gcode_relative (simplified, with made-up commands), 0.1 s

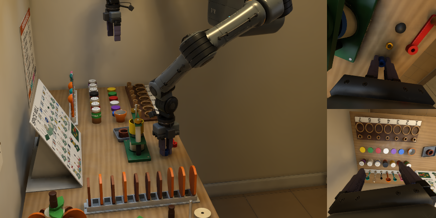R 361 -534 344, 0 0 -100, 0 100 0, 94. L 360 69 16, 0 0 -100, -100 -7 0, 20. Base. Camera 1014 1463 868, -38 -83 -40, -91 41 1

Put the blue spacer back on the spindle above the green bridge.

T2 G91 G1 X0.0 Y0.0 Z7.5 A0.0 B0.0 C0.3 S0.0
